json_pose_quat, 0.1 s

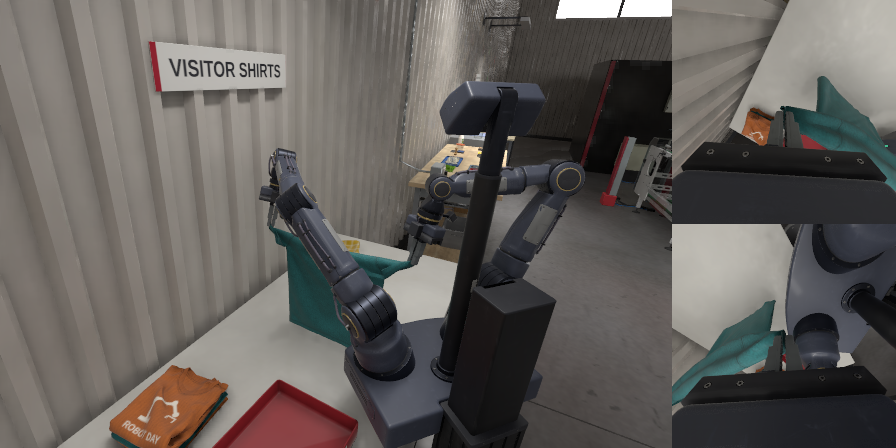R 184 5 393, -1 23 -97, -98 -18 -4, 5. L 563 344 393, -16 26 -95, -33 -92 -20, 2. Base. Camera -596 562 889, 86 -34 -39, -35 -93 4
{"right": {"position": [0.184, 0.005, 0.393], "rotation": [0.089, -0.765, 0.633, 0.078], "gripper": 0.005}, "left": {"position": [0.563, 0.344, 0.393], "rotation": [0.119, -0.975, 0.156, 0.100], "gripper": 0.002}, "base": [0.000, 0.000, 0.000]}

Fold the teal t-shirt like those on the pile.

{"right": {"position": [0.187, 0.001, 0.374], "rotation": [0.089, -0.766, 0.632, 0.072], "gripper": 0.006}, "left": {"position": [0.566, 0.341, 0.373], "rotation": [0.117, -0.976, 0.155, 0.095], "gripper": 0.000}}
